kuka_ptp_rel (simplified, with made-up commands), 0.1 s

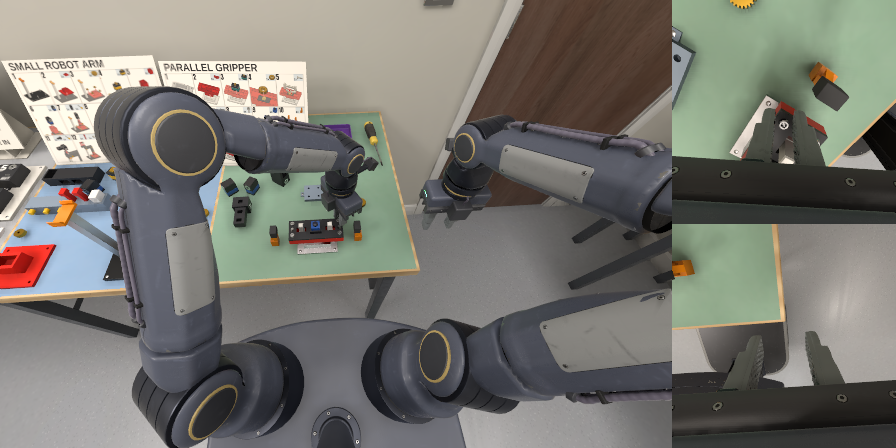R joints 13 1 16 119 -23 63 14, 337 -249 172, 0 0 -100, 0 -100 0, 40. L joints -33 47 3 93 -23 54 -10, 428 -44 77, 0 0 -100, -88 -48 0, 16. Torso joints 432. Base. Head -4 58. Camera 41 -6 671, 53 -4 -85, -7 -100 0

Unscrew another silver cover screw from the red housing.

L: GRIP(4.3)
